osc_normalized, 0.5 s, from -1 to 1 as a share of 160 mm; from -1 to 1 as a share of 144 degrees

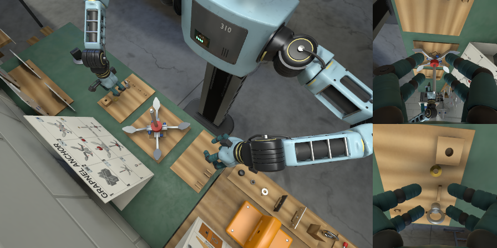R 383 -338 58, -1 2 -100, 8 -100 -2, 31, tips 19 -24 109, 19 23 109, -19 23 109, -19 -23 109. L 369 217 238, 3 -46 -89, 100 7 0, 30, tips 18 23 131, 19 -23 131, -19 -24 131, -19 23 131. Base. Camera 561 230 843, -31 -22 -92, -63 77 3

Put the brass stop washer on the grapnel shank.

[-0.003, -0.001, -0.076, 0.000, 0.000, 0.000, 0.41, 0.000, 0.002, 0.000, 0.000, -0.003, 0.001, 0.000, 0.000, 0.004, 0.000, -0.001, -0.001, 0.000, 0.000, 0.000, 0.000, 0.000, 0.000, 0.47, 0.000, 0.000, 0.000, 0.000, 0.000, 0.000, 0.000, 0.000, 0.000, 0.000, 0.000, 0.000, 0.000, 0.000, 0.000]
